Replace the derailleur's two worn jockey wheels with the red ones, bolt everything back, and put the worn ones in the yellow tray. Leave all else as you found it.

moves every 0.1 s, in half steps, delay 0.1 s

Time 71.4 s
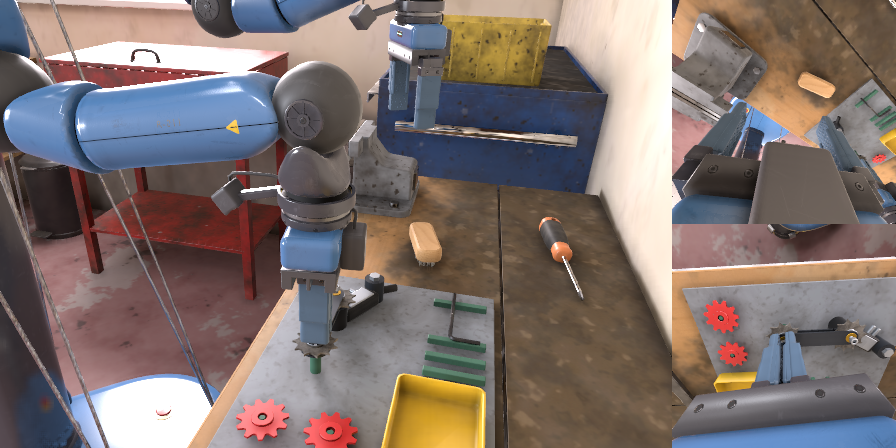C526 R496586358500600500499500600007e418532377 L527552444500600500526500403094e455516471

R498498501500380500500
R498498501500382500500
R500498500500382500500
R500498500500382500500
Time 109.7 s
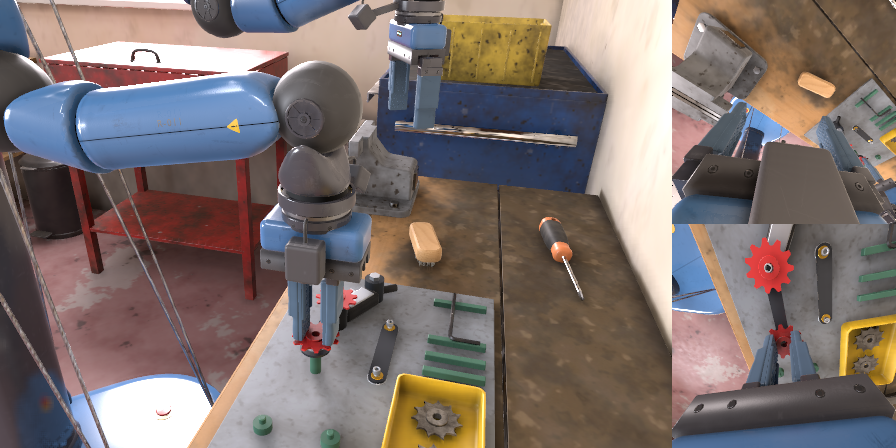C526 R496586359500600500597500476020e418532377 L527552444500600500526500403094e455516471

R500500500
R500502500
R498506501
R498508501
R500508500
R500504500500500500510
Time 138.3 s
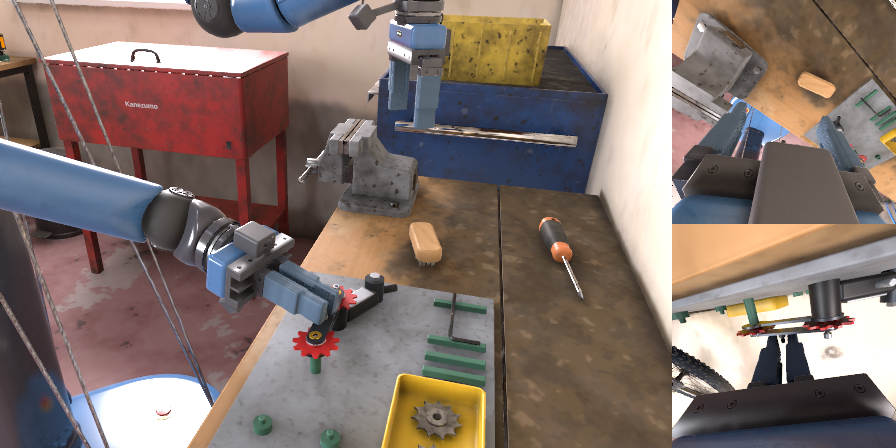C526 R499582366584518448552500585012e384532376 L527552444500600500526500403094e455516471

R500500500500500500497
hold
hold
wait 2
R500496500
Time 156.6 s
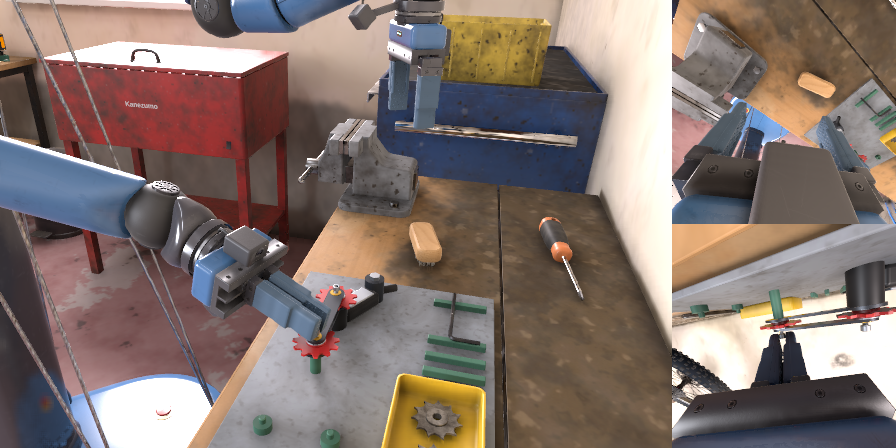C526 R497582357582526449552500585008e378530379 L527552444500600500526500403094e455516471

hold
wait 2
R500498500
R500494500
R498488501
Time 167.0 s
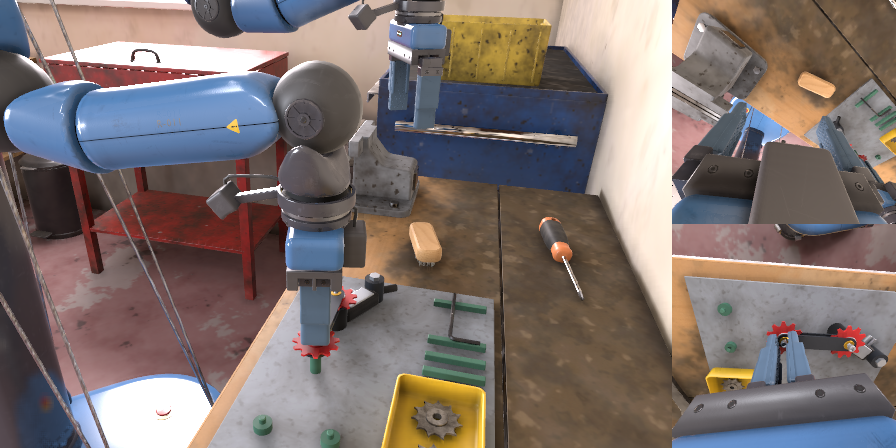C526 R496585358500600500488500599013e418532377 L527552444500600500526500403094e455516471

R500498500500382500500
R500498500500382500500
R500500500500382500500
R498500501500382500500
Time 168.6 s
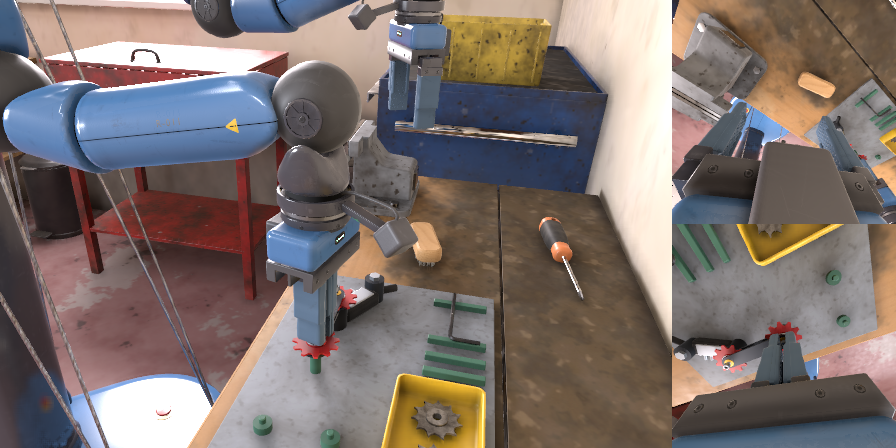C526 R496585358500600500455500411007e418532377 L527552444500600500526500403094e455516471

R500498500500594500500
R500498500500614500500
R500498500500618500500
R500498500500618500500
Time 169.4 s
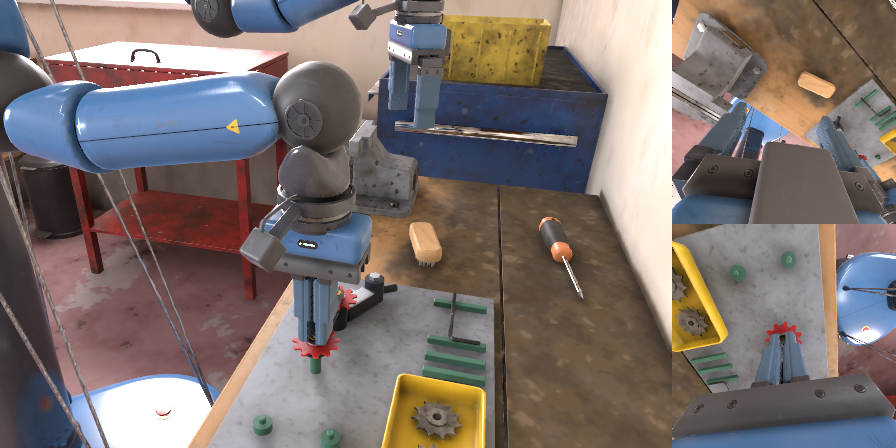C526 R496586358500600500407500537007e418532377 L527552444500600500526500403094e455516471

R500498500500618500500
R500498500500620500500
R498498501498620501500
R498498501498618501500
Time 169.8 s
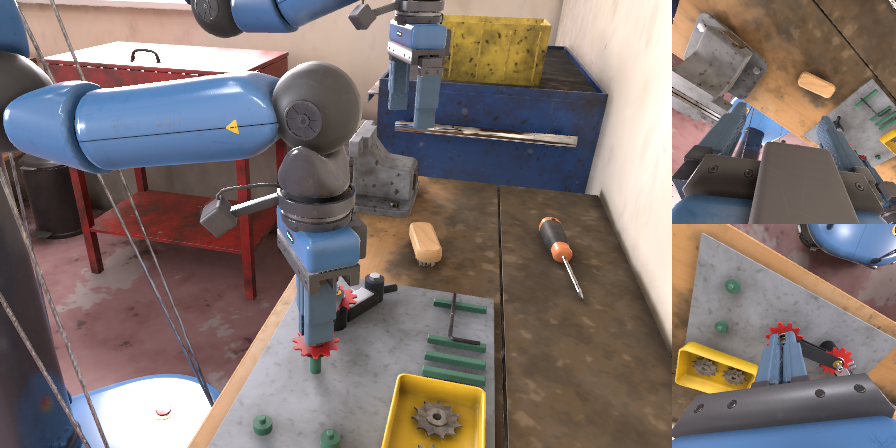C526 R496586358500600500471500596007e418532377 L527552444500600500526500403094e455516471

R498498501500618500500
R498498501500618500500
R500498500500618500500
R500498500500618500500
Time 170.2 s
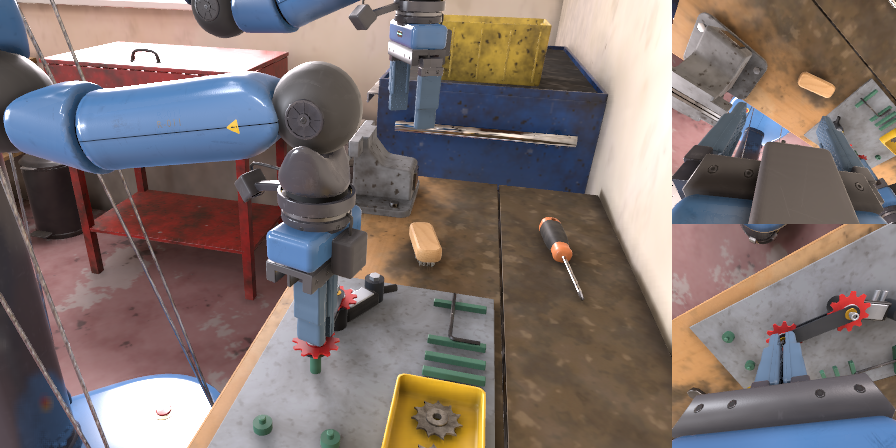C526 R496586358500600500557500582007e418532377 L527552444500600500526500403094e455516471

R500498500500620500500
R500498500499620498500
R500498500499618498500
R500498500500618500500
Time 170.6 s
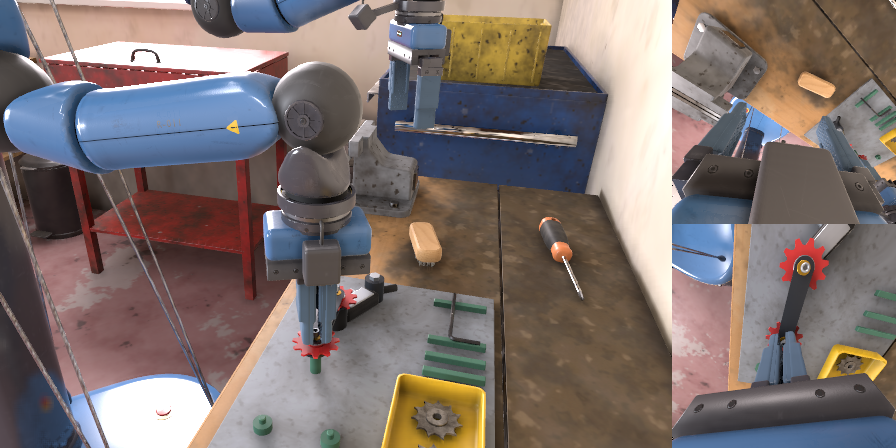C526 R496586358500600500600500507007e418532377 L527552444500600500526500403094e455516471

R500498500500618500500
R500498500500618500500
R500498500500618500500
R500498500500620500500
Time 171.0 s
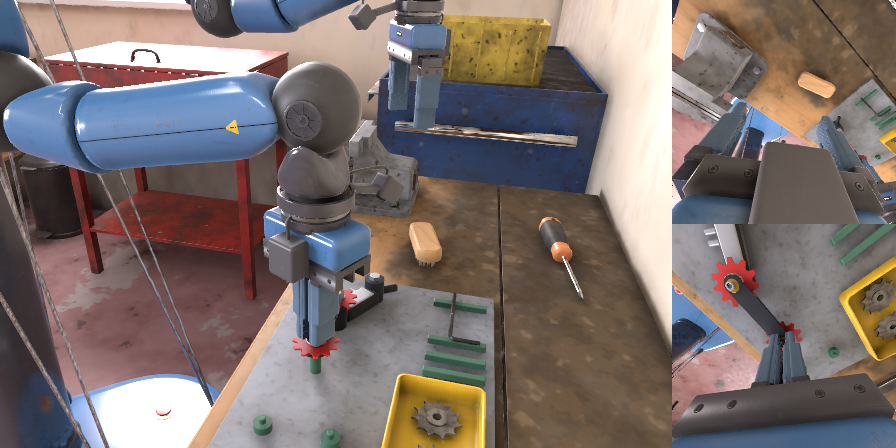C526 R496586358500600500568500426007e418532377 L527552444500600500526500403094e455516471

R500498500500612500510
R500498500498568501506
R500498500498524501500
hold
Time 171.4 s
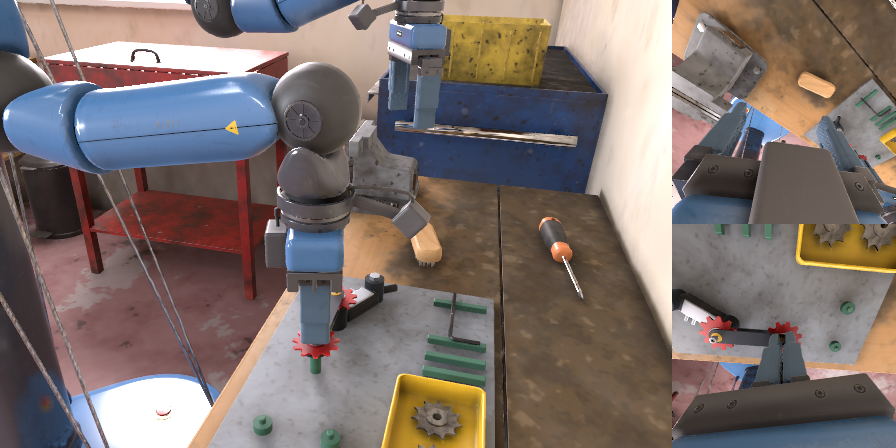C526 R496586358500600500500500400007e418532377 L527552444500600500526500403094e455516471

hold
hold
hold
hold
R498500501500450500500
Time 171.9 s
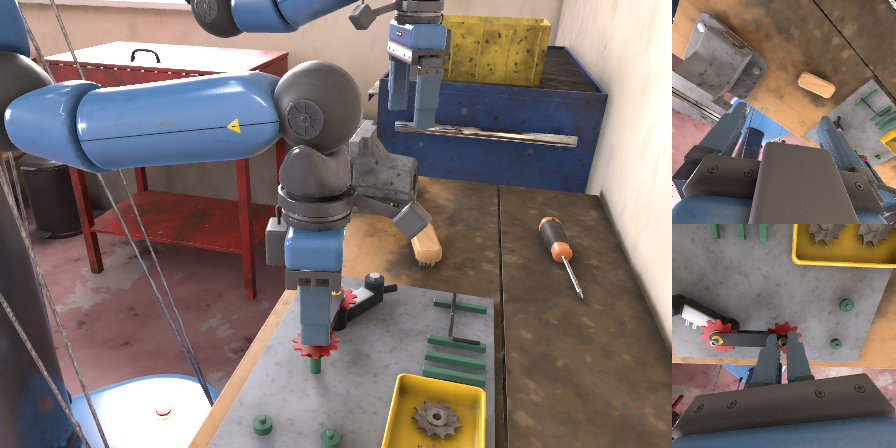C526 R496585358500600500498500400013e419532377 L527552444500600500526500403094e455516471

R498500501500400500500
R500500500502382499500
R500500500502382499500
R500498500500382500500
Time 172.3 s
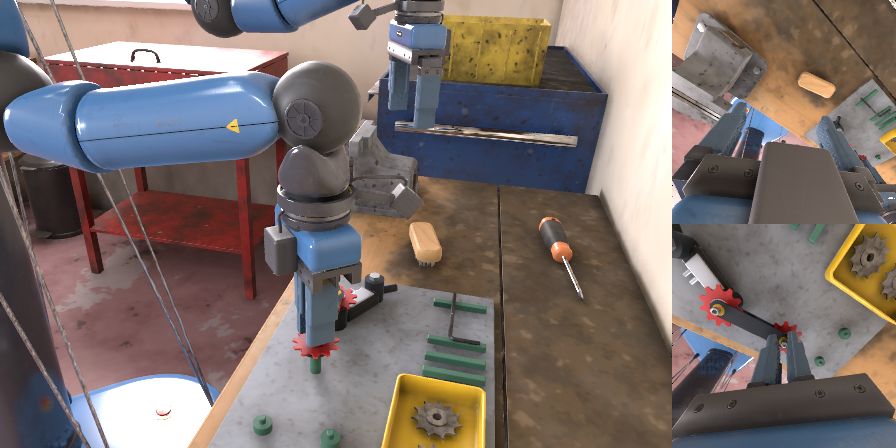C526 R496586358500600500554500416013e418532377 L527552444500600500526500403094e455516471

R500498500500382500500
R500500500500380500500
R500500500500380500500
R498500501500382500500
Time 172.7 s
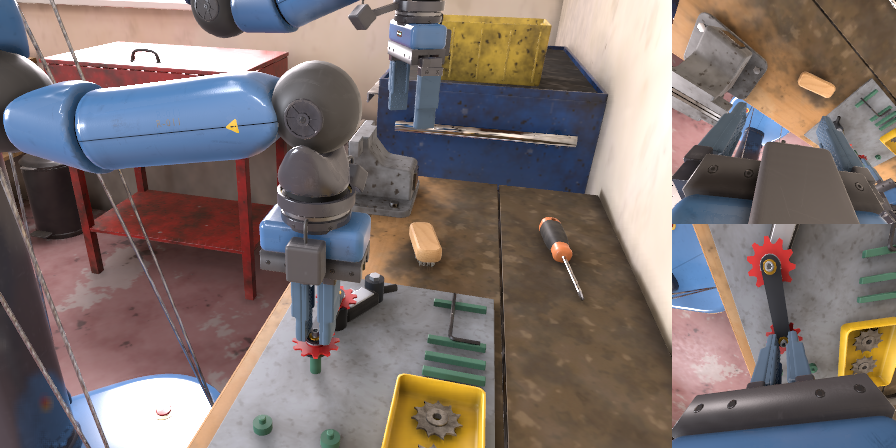C526 R496586358500600500600500490013e418532377 L527552444500600500526500403094e455516471

R498498501500382500500
R500498500500382500500
R500500500500382500500
R500500500500382500500
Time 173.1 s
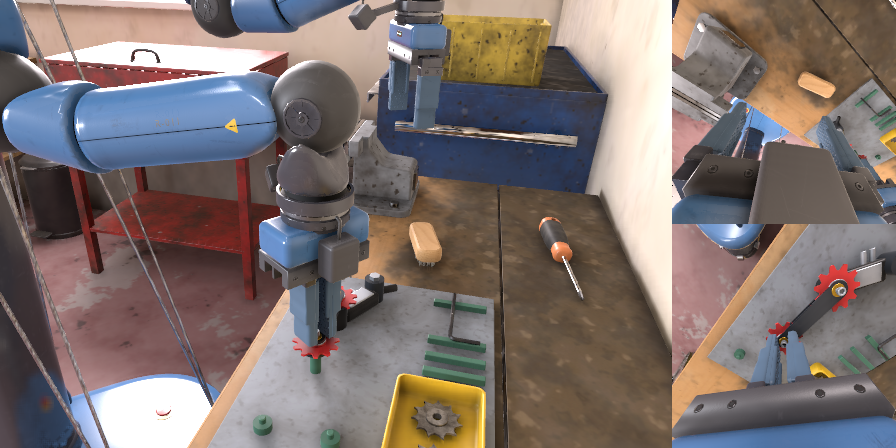C526 R496585358500600500570500571013e418532377 L527552444500600500526500403094e455516471

R499500498500380500500
R499498498500380500500
R500498500500382500500
R500500500500382500500
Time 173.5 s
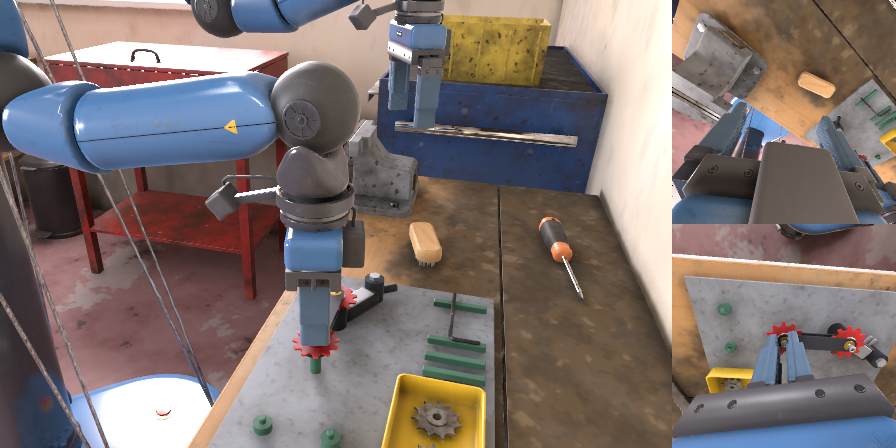C526 R496585358500600500488500599013e418532377 L527552444500600500526500403094e455516471

R500500500500380500500
R498498501500382500500
R498498501500382500500
R500500500500382500500
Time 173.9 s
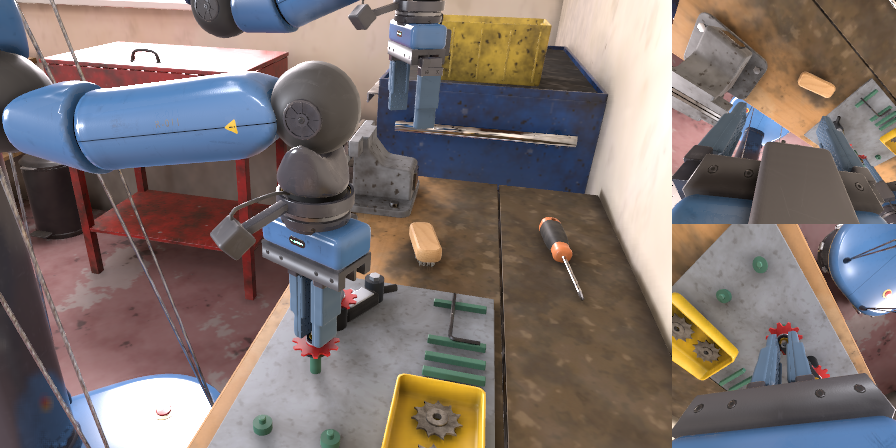C526 R496585358500600500415500552013e418532377 L527552444500600500526500403094e455516471

R500500500500380500500
R500500500500382500500
R500500500500382500500
R500498500500382500500
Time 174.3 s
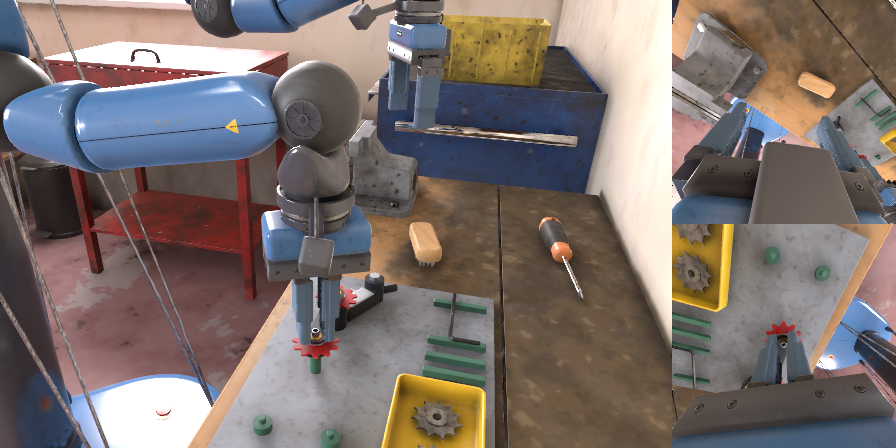C526 R496585358500600500406500466013e418532377 L527552444500600500526500403094e455516471

R500498500500390500487
R500500500499432498500
R500500500499474498500
R498500501500496500500
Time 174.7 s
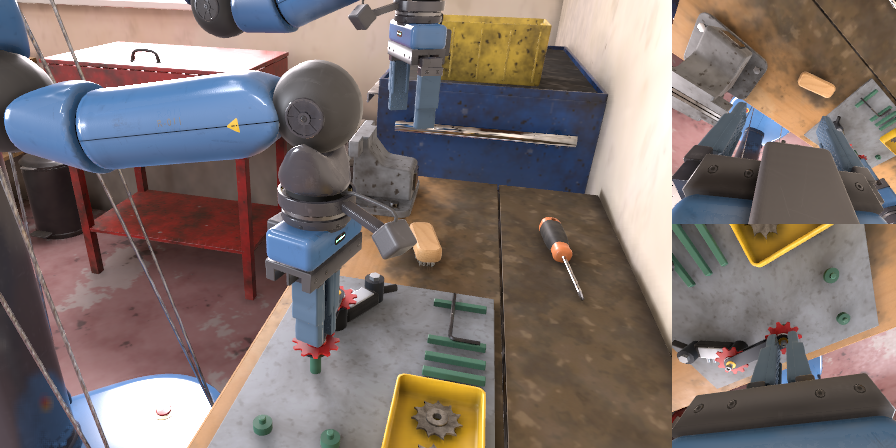C526 R496585358500600500453500412013e418532377 L527552444500600500526500403094e455516471

hold
hold
R498498501500508500500
R498498501500550500500
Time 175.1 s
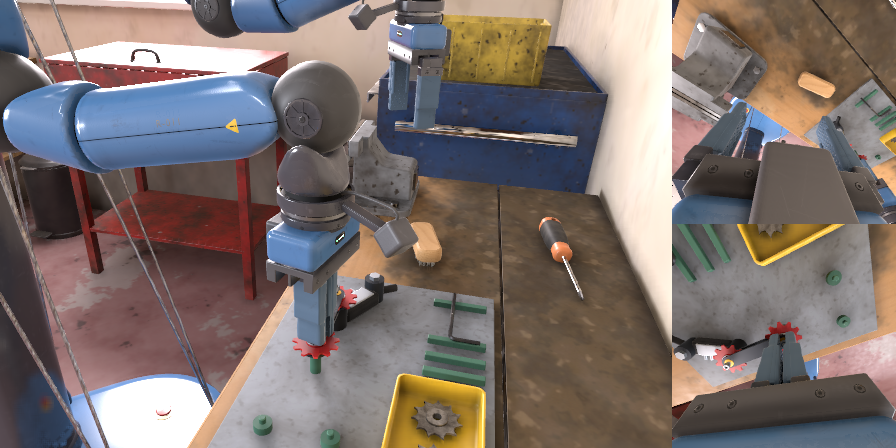C526 R496585358500600500455500411007e418532377 L527552444500600500526500403094e455516471

R498498501500594500500
R500498500500614500500
R500498500500618500500
R500498500500618500500
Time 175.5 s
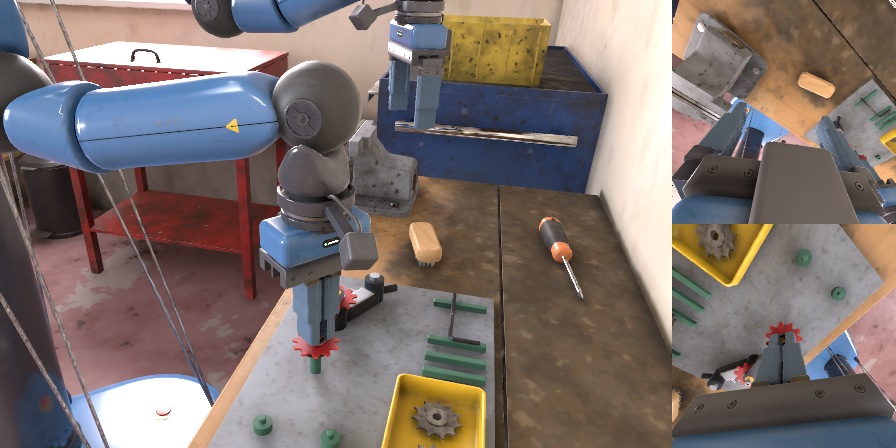C526 R496585358500600500413500451007e418532377 L527552444500600500526500403094e455516471

R498498501500618500500
R498498501500620500500
R498498501500618500500
R498498501500618500500
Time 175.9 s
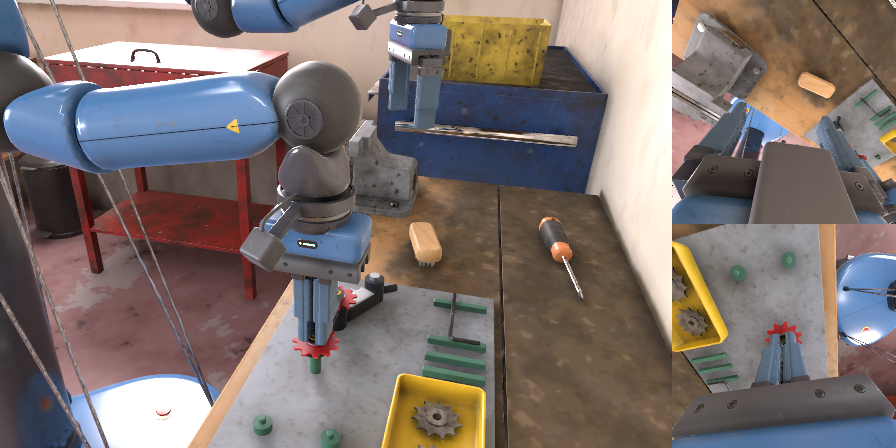C526 R496586358500600500407500538007e418532377 L527552444500600500526500403094e455516471

R498498501500618500500
R498498501500618500500
R498498501500618500500
R498498501500620500500
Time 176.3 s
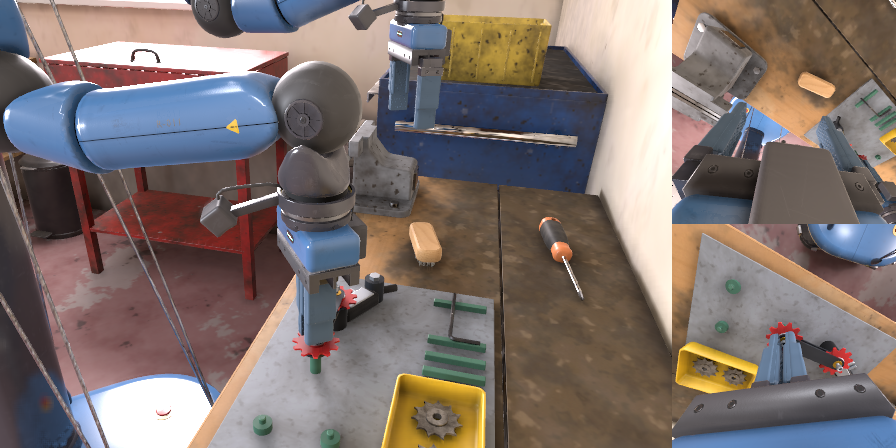C526 R496586358500600500471500596007e418532377 L527552444500600500526500403094e455516471

R500498500500620500500
R500498500500618500500
R500498500500618500500
R498498501500618500500
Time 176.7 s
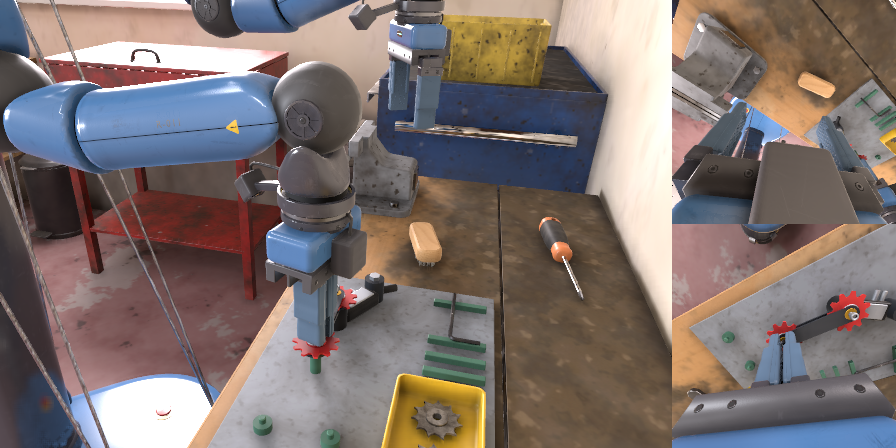C526 R496586358500600500557500582007e418532377 L527552444500600500526500403094e455516471

R498498501500620500500
R498498501500618500500
R498498501500618500500
R500498500500618500500
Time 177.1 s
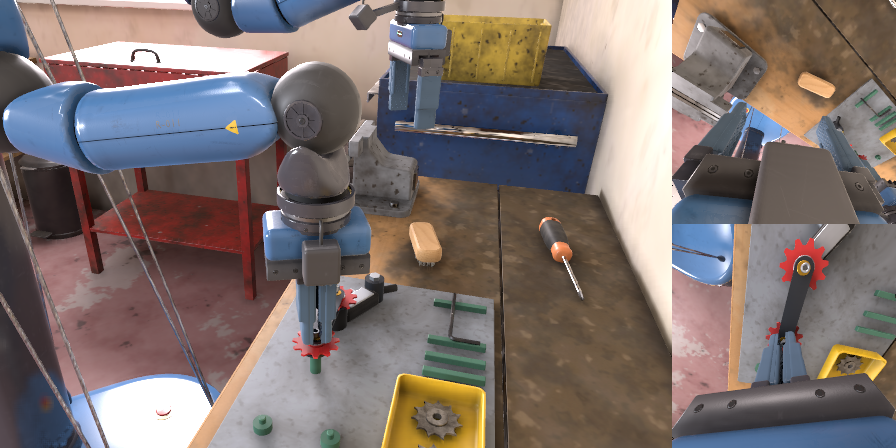C526 R496586358500600500600500507007e418532377 L527552444500600500526500403094e455516471

R500498500500620500500
R500498500500620500500
R500498500500618500500
R498498501500618500500
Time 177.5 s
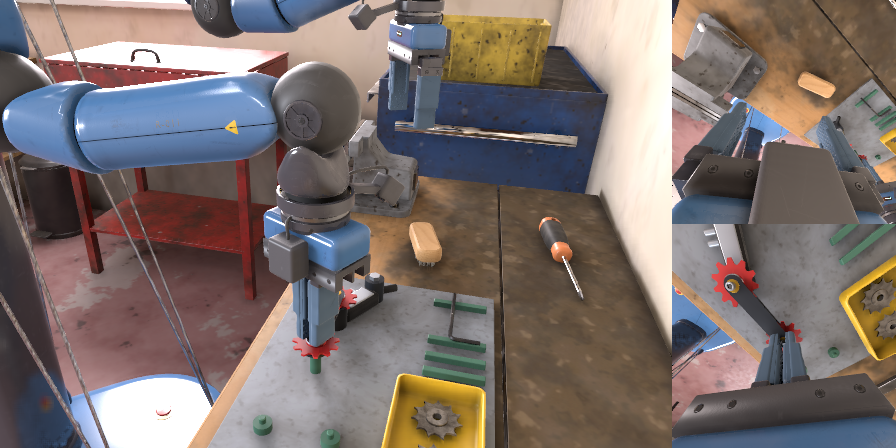C526 R496586358500600500567500426007e418532377 L527552444500600500526500403094e455516471

R498498501498610501510
R498498501498568501506
R498498501500524500500
hold
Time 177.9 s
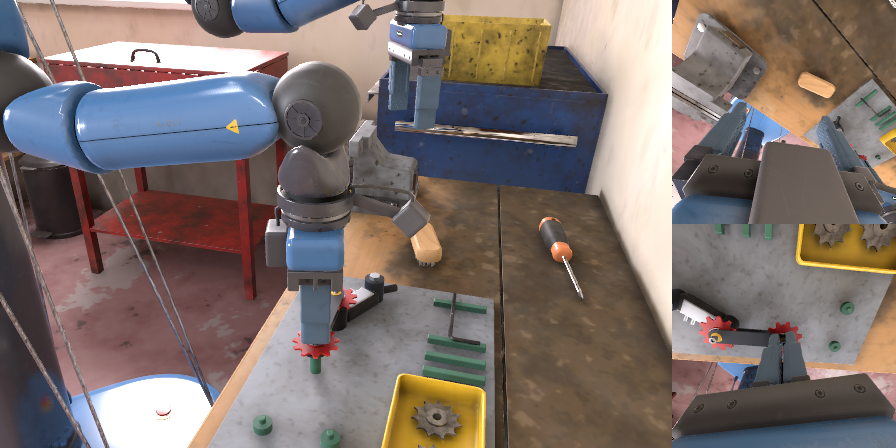C526 R496586358500600500500500400014e418532377 L527552444500600500526500403094e455516471

hold
R500500500500500500500
hold
hold
R500500500
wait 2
R500500500500450500500
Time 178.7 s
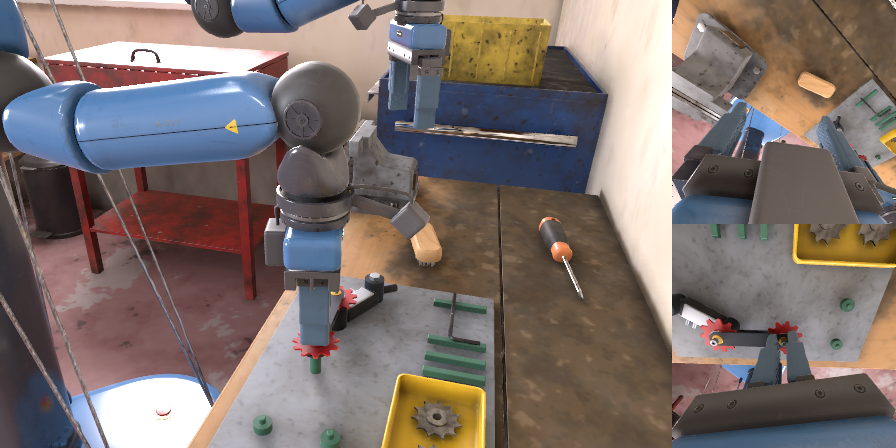C526 R496586358500600500498500400013e418532377 L527552444500600500526500403094e455516471

R500500500500400500500
R500498500500384500500
R500498500500382500500
R499500498500380500500
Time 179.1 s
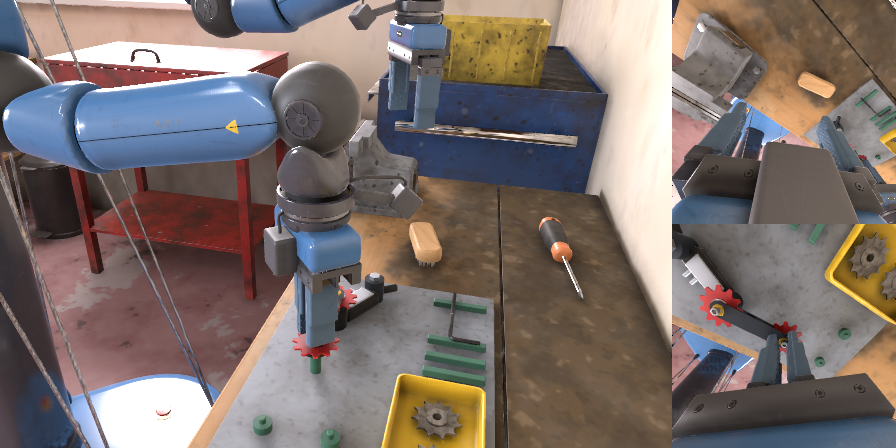C526 R496586358500600500554500416013e418532377 L527552444500600500526500403094e455516471

R499500498500380500500
R498500501500382500500
R498498501500382500500
R500498500501382502500
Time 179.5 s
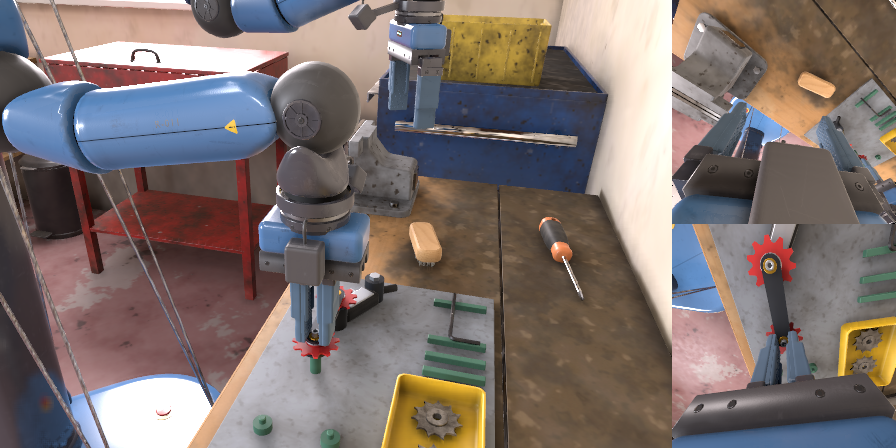C526 R496586358500600500600500490013e418532377 L527552444500600500526500403094e455516471

R500498500501382502500
R500500500500382500500
R500500500500382500500
R500500500500382500500
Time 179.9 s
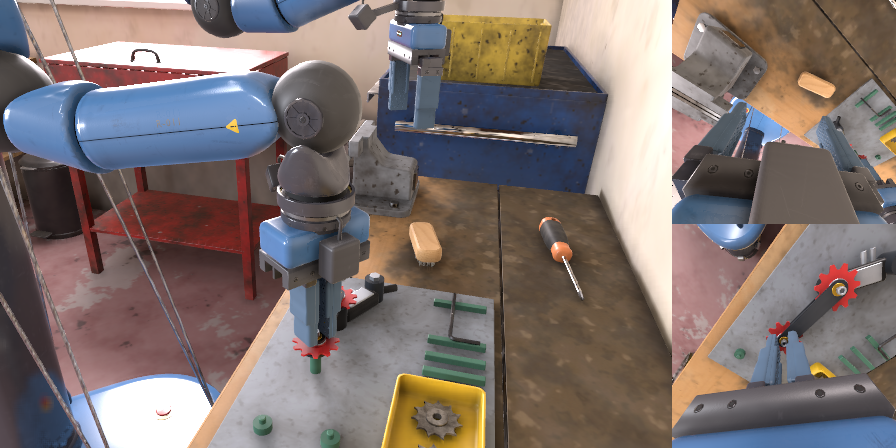C526 R496585358500600500570500571013e418532377 L527552444500600500526500403094e455516471

R500498500500380500500
R498500501500380500500
R498500501500382500500
R500500500500382500500
